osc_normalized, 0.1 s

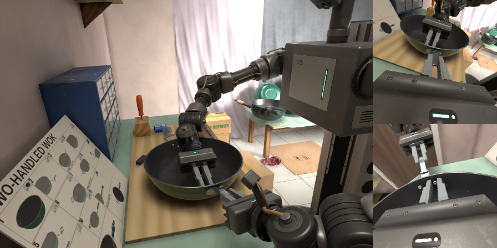R 570 222 85, -7 96 -28, 100 7 0, 13. L 535 302 109, 20 -94 -29, -98 -21 0, 13. Base. Camera 695 733 475, -14 -92 -36, -98 17 -5

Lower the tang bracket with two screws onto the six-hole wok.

[0.005, -0.048, 0.020, -0.020, -0.002, 0.007, 0.59, 0.000, 0.000, 0.000, 0.000, 0.000, 0.000, 1.00, 0.000, 0.000, 0.000]
